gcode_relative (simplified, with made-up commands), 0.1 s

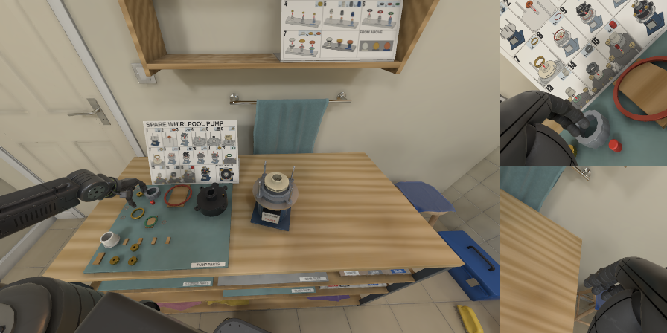R 418 -384 383, 0 0 -100, 100 0 0, 81, tips 13 -10 103, 18 89 104, 3 90 105, -11 90 102, -24 88 86. L 377 553 98, 0 0 -100, -96 -29 0, 60, tips 13 -3 105, 20 -76 106, 5 -75 106, -8 -34 55, -18 -33 50. Base. Head 18 42. Camera 131 26 612, 71 23 -67, 31 -95 0

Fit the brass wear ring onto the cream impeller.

T2 G91 G1 X-5.0 Y5.7 Z-2.9 A0.0 B0.0 C3.2 S60.4
